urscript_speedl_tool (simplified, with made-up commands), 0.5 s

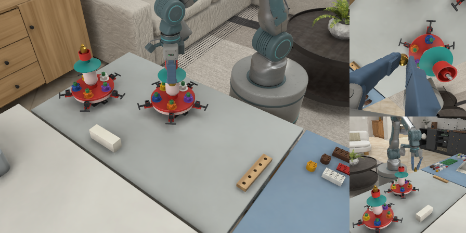R -31 661 944, -1 100 -1, -2 1 100, 18. Base. Camera 1640, -2 67 74, 100 3 0

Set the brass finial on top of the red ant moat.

speedl(in_tool([0.002, 0.118, -0.076, 0.00, 0.00, 0.00]), a=5)
rq_move(254)
set_base([0.000, 0.000, 0.000])
